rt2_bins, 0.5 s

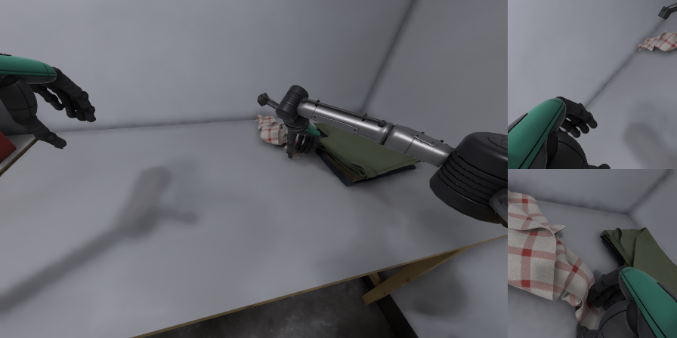R 704 -254 17, 1 0 -100, 61 -80 1, 35, tips 15 22 124, 21 72 125, 4 72 126, -12 73 122, -28 74 109. L 560 230 208, 17 -5 -98, -95 26 -18, 52, tips 15 -13 125, 21 -80 126, 4 -80 126, -12 -81 122, -28 -83 109. Base. Head -10 24. Camera 229 -16 385, 73 -16 -67, -16 -98 5

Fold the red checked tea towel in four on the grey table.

0 128 128 126 128 128 128 162 128 128 128 129 128 128 128 129 128 128 128 128 128 128 128 128 128 128 128 128 128 118 128 128 128 128 128 128 128 128 128 128 128 128 128 128 128 128 128 128 128 128
